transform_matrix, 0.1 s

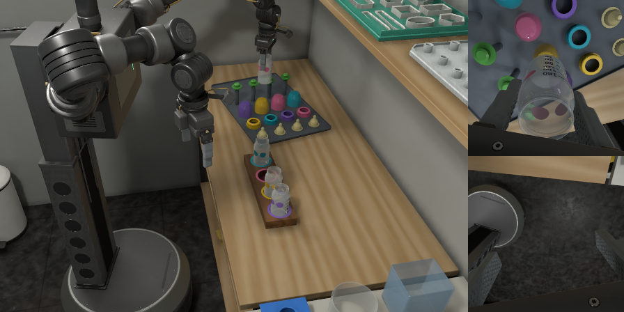R 394 -361 1180, 0 0 -100, 53 -85 0, 110. L 572 434 1026, -1 0 -100, -30 -95 0, 57. Base. Camera 531 -1271 1855, -4 79 -61, 100 5 1
right matrix: 0.845 0.534 0.002 0.394 0.534 -0.845 0.004 -0.361 0.004 -0.002 -1.000 1.180; gripper: 0.110
left matrix: 0.953 -0.303 -0.005 0.572 -0.303 -0.953 0.002 0.434 -0.006 0.000 -1.000 1.026; gripper: 0.057
base: 0.000 0.000 0.000

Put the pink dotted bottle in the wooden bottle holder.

right matrix: 0.845 0.534 0.002 0.394 0.534 -0.845 0.005 -0.361 0.005 -0.003 -1.000 1.180
left matrix: 0.953 -0.304 -0.001 0.598 -0.304 -0.953 -0.001 0.379 0.000 0.001 -1.000 1.031; gripper: 0.051
base: 0.000 0.000 -0.001
